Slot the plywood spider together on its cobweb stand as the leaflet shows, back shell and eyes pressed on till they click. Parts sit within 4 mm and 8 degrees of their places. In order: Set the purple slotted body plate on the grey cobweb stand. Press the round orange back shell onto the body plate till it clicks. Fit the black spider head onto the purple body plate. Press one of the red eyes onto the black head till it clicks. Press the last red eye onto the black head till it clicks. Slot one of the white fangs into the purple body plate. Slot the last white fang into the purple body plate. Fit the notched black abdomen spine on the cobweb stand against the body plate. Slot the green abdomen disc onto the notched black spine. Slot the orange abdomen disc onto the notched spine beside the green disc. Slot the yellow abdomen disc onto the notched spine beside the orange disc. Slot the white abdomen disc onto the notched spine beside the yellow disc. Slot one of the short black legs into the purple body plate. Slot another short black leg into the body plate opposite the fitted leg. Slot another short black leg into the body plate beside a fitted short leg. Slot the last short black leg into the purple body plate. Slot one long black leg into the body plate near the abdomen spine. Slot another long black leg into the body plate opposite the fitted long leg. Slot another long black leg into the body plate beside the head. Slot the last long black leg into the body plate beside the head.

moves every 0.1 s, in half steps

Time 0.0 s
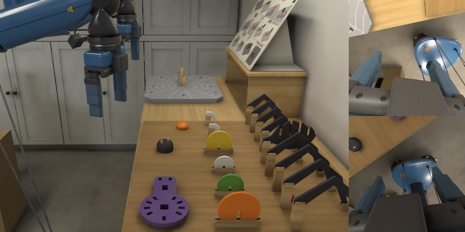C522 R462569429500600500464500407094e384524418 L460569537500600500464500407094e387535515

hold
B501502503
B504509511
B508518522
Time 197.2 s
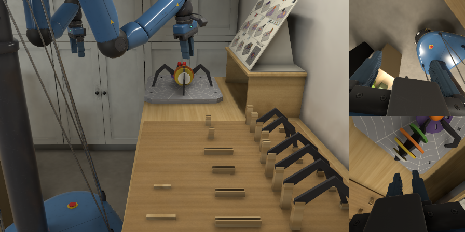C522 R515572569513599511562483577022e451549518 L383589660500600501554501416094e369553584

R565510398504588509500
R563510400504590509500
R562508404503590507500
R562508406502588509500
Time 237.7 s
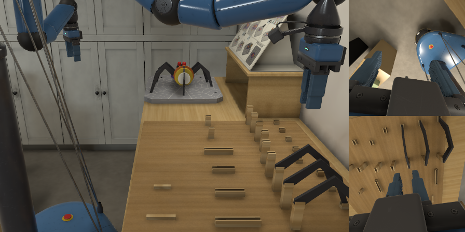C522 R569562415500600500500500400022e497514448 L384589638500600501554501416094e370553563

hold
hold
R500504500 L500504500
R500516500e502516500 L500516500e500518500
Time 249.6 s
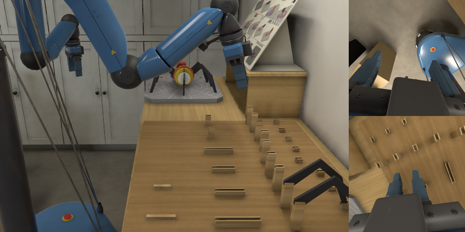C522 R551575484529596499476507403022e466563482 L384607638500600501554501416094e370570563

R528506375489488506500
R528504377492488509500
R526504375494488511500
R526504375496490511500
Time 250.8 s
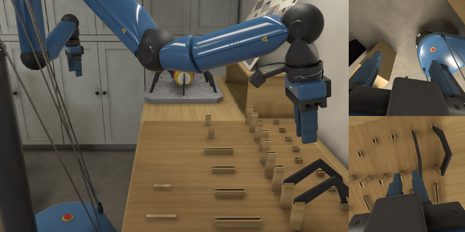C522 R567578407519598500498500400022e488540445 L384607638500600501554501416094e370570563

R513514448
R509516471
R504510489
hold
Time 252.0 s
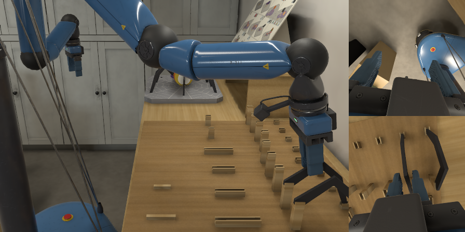C522 R569592399521598500500500400022e489537441 L384607638500600501554501416094e370570563

hold
hold
hold
R500500500500500500478
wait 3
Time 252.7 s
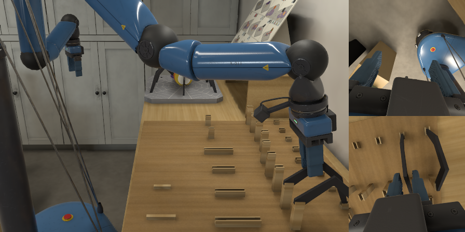C522 R569592399521598500500500400020e489537441 L384607638500600501554501416094e370570563

hold
hold
hold
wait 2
R500494500
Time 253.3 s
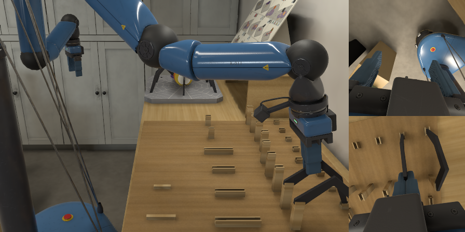C522 R569592399521598500500500400005e489537441 L384607638500600501554501416094e370570563

R500480500
R498464502
R497440506
R496422511
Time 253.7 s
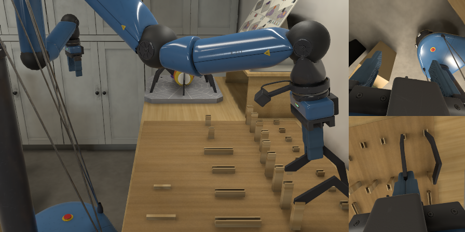C522 R569584399521598500500500400005e489537441 L384607638500600501554501416094e370570563

R493418525
R489426541500498500500
R482440558502492502500
R479452573500486500500
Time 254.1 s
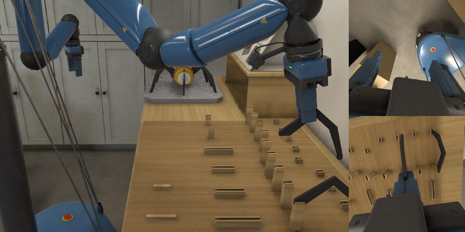C522 R566568408521598500503500400005e489539445 L384607638500600501554501416094e370570562

R474466591496482489500
R469480606491478480500
R463490615489474480500
R462498619491470482500
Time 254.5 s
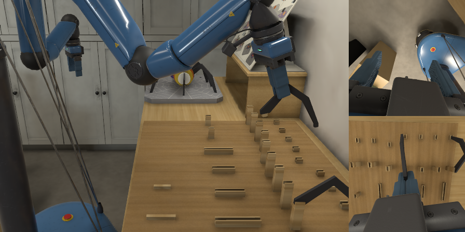C522 R559562433535594498521490403005e480552457 L384607638500600501554501416094e370570562

R464502620493468484500
R464502620494468487500
R464502620496466489500
R464504620497464491500
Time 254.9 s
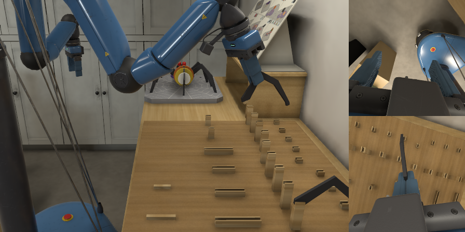C522 R552562456543590502540483410005e467561469 L384607638500600501554501416094e370570562

R464502620497462493500
R462502619497462493500
R462502621497460495500
R462502619497460495500
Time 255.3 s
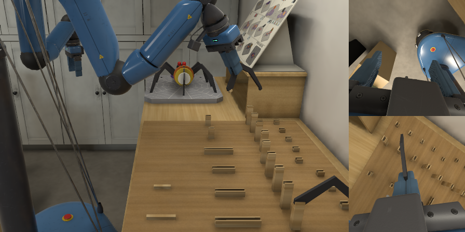C522 R542563486545588513566477428005e458566478 L384607638500600501554501416094e370570562

R462502619499458496500
R462502621498458498500
R462502619498458498500
R462502619498458498500
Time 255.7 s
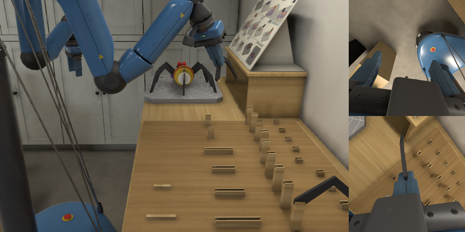C522 R535563509542588524582475449005e454567484 L384607638500600501554501416094e370570562

R462502619498458500500
R462500619498458500500
R462500619498458500500
R462502619498458502500
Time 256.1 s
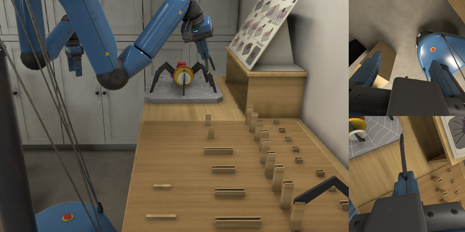C522 R526563538532588534594473481005e454566491 L384607638500600501554501416094e370570562

R462502619498458502500
R461502619496460501500
R461500619495462503500
R462500619495462505500
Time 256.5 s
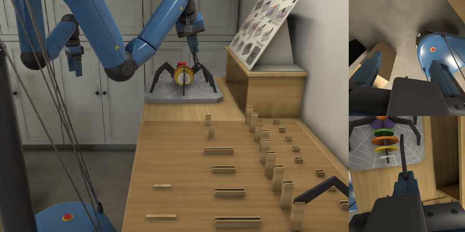C522 R517564564519590538596475510005e458563501 L384607638500600501554501416094e370570562

R462500619493464505500
R461500619493466505500
R461500617490468508500
R463500615486470512500
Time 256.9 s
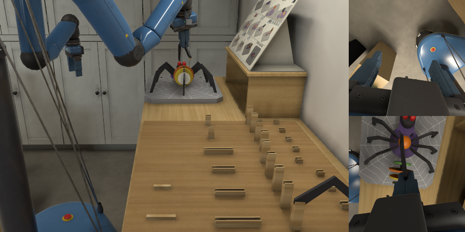C522 R510564587507593536592481533005e463555517 L384607638500600501554501416094e370570562

R464504611481472515500
R467508604479476517500
R469516596481480513500
R470526590488482508500
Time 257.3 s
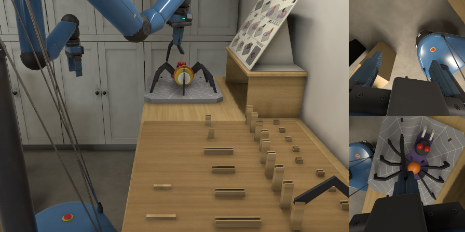C522 R502567612490598519585499553005e467539536 L384607639500600501554501416094e370570562

R474540577495486503500
R479552563500490502500
R486562544
R491566529
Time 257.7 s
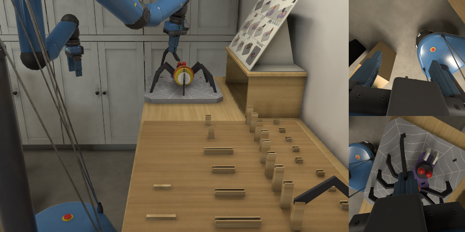C522 R498579624487598517581501558005e467530545 L384607638500600501554501416094e370570562

R497558516
R499540506500500498500
R500520502
R498508500
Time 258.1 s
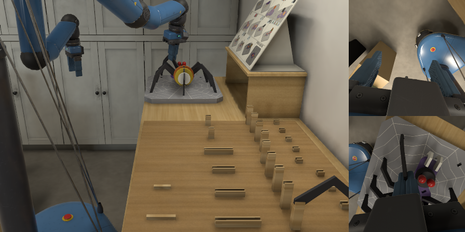C522 R498587626488598517581500558005e466529546 L384607638500600501554501416094e370570562

hold
hold
hold
R500502500
R500506500502500500500
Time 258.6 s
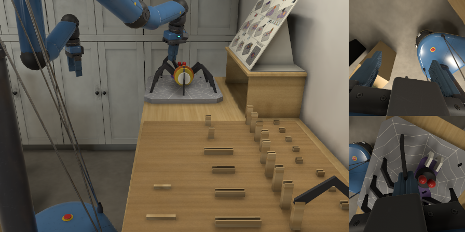C522 R498587626488598517581500558005e466529546 L384607638500600501554501416094e370570563

R500508500
R500510498
R500512498
R498512500
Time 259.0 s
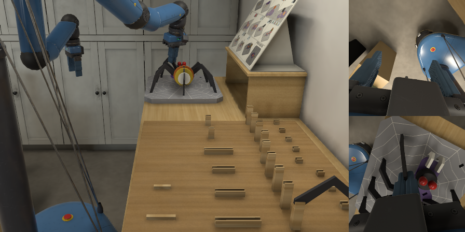C522 R498590626487598518581500558005e466530545 L384607638500600501554501416094e370570563

R498510500
R500510500
hold
hold
hold
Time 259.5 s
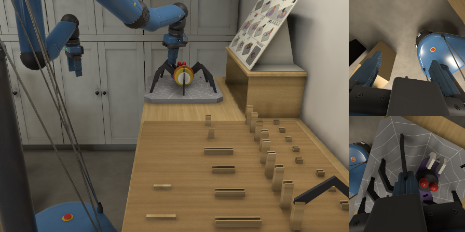C522 R497591626488598518581500558005e466529545 L384607638500600501554501416094e370570563

R500502500500500500511
R502500500
hold
hold
hold
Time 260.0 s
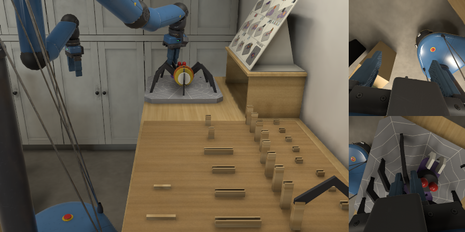C522 R498591626488598518581500558016e466529545 L384607638500600501554501416094e370570562

R500498500
R500496500
R498492500
R500480500
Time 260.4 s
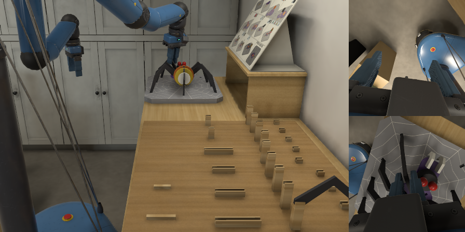C522 R498590626488598518581500558016e466529545 L384607638500600501554501416094e370570563

R500464500
R501438496
R500420488
R503422470500502500500
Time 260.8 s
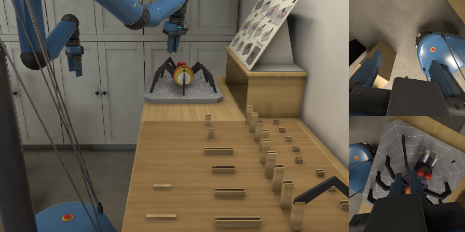C522 R498575624488598518582499558016e466530545 L384607638500600501554501416094e370570563

R507436450500506500500
R511456425504510499500
R515474403509516497500
R515492391516520493500
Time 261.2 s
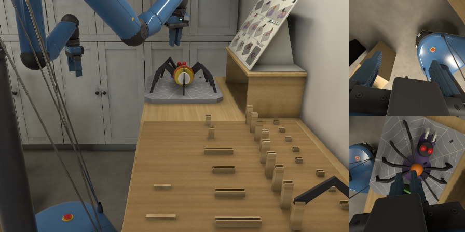C522 R500567609491597523586496551016e465542534 L384607639500600501554501416094e370570563

R516502387520520489500
R517508383520522489500
R517508379516526491500
R518508375511528494500
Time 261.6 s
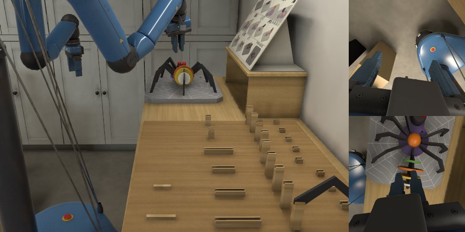C522 R504568580506592538593481531016e458559512 L384607638500600501554501416094e370570563

R518508375509530495500
R520508376507532497500
R520508376506534499500
R520508376504536501500
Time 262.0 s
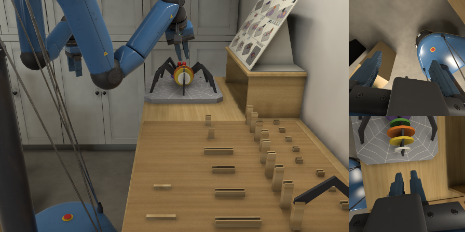C522 R508569552518589541597478506016e449567494 L384607638500600501554501416094e370570563

R520508376502536500500
R522508376502536502500
R524508376502538502500
R528508377502540502500
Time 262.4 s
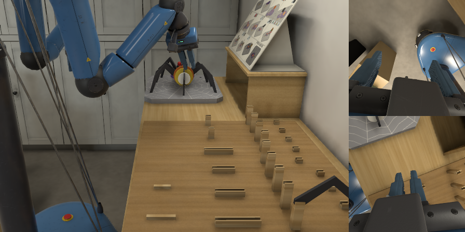C522 R513571525528589537595479478016e440570483 L384607638500600501554501416094e370570563

R532508378502540502500
R534508376500540502500
R536508376499540504500
R540508377501540504500
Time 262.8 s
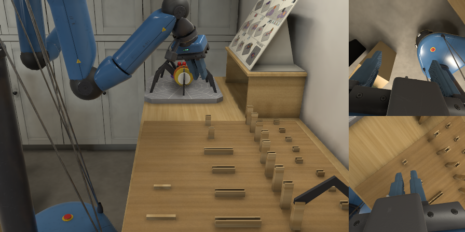C522 R521572498535589529585482451016e438570479 L384607638500600501554501416094e370570563

R544508378501540504500
R548506379501540504500
R550506379503540507500
R550508379505538507500
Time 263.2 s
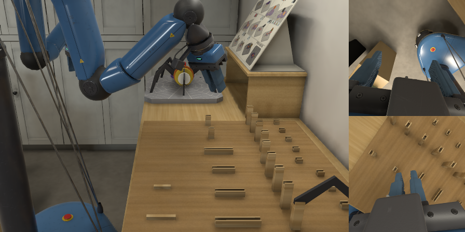C522 R531573472538590521568488427016e445569475 L384607638500600501554501416094e370570563

R552506379505538509500
R554506380506538511500
R554506380508538512500
R552506379506536509500
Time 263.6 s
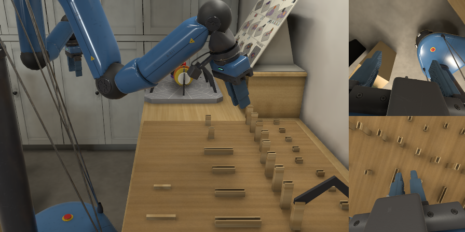C522 R543575446536592516546497411016e459564466 L384607638500600501554501416094e370570563

R552506379505534507500
R552506379504534503500
R550504379500532500500
R550504379498530498500
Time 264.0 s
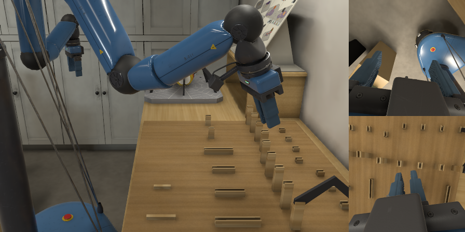C522 R554576419537592509523501403016e470557454 L384607638500600501554501416094e370570563

R550506379499528496500
R550506381499526496500
R549506385498524498500
R543508398498518498500
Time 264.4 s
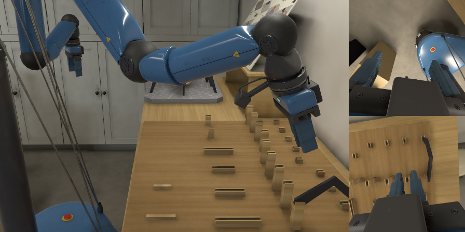C522 R565577394540592503505501400016e479545441 L384607638500600501554501416094e370570563

R533512417498514498500
R522514443498510498500
R512514466
R505510483
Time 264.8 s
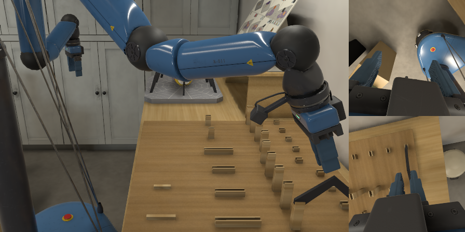C522 R569580384541591500500500400016e484536434 L384607638500600501554501416094e370570563

hold
hold
hold
R500516500500500500506
R500534500
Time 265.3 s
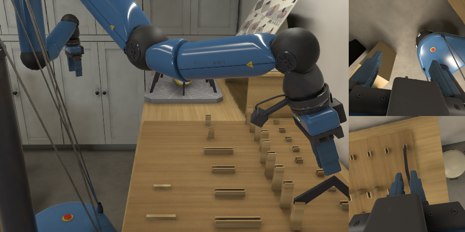C522 R569581383541591500500500400016e484536434 L384607638500600501554501416094e370570563

R500542500
R500540500
R498532500
R498520500
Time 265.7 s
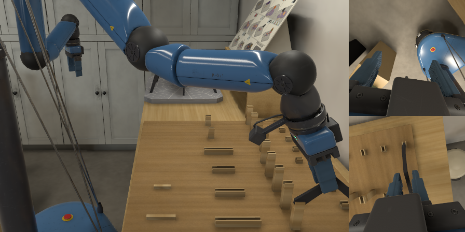C522 R569591383541591500500500400022e484537434 L384607638500600501554501416094e370570563

hold
R500502500
hold
hold
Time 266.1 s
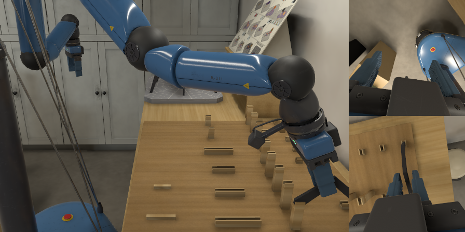C522 R569592383541591500500500400022e484537434 L384607638500600501554501416094e370570563

R500498500500500500478
R500500500
hold
hold
hold
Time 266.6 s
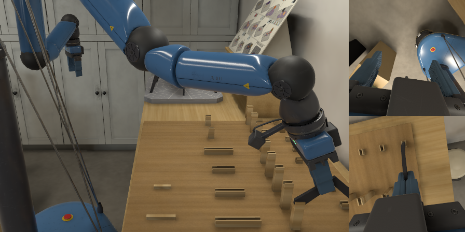C522 R569592383541591500500500400005e484537434 L384607638500600501554501416094e370570563

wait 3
R500498500
R500494500
R500480500
R498462502
